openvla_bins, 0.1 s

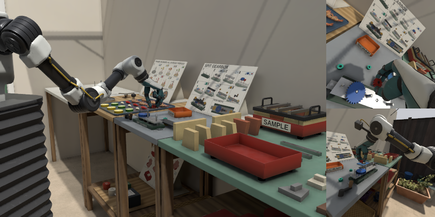R -46 -21 1533, 1 98 20, 91 -9 40, 18, tips 14 30 124, 25 63 126, 6 62 125, -9 40 59, -21 40 54. Base. Camera 386, -1 -98 -20

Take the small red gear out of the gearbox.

137 137 135 128 142 131 7 128 129 127 128 127 128 128 127 128 128 128 128 128 128 128 128 128 128
